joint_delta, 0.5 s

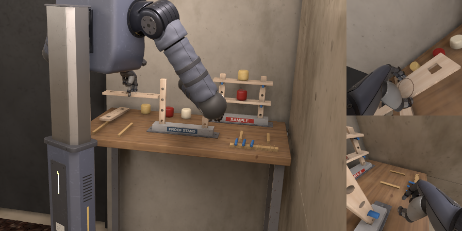R joints 19 30 -52 108 -12 -92 127, 512 -185 104, 44 19 -87, 41 -91 0, 10, tips 15 30 124, 15 65 125, 7 44 70, -10 41 62, -22 40 57. L joints 29 52 -45 104 22 -73 68, 541 330 134, 0 0 -100, -91 -42 0, 52, tips 15 -14 124, 23 -81 125, 6 -81 125, -10 -43 56, -22 -42 51. Torso joints 827. Base. Camera -997 -1102 585, 77 58 -26, 61 -79 3

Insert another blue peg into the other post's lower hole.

R454655567477586650515499t500500500i500499500m499500504r500500503l500500502 L500500500500500499500485t502470493i499514498m500515496r500501500l501500500 B500500500
